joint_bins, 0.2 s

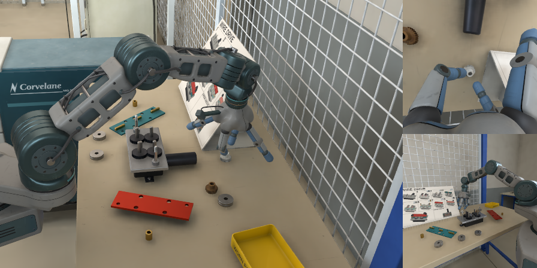R joints 43 -39 48 66 -21 62 -17, 689 -82 53, 6 16 -98, 85 51 14, 27, tips 0 -23 157, 124 0 139, 0 23 157, -124 0 138. Torso joints 578. Base. Camera 24 -908 773, 48 69 -54, 84 -54 6

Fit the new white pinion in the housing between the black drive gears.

127 127 131 128 131 124 127 43 128 128 128 128 128 128 128 128 128 128 128 128 128 128 128 128
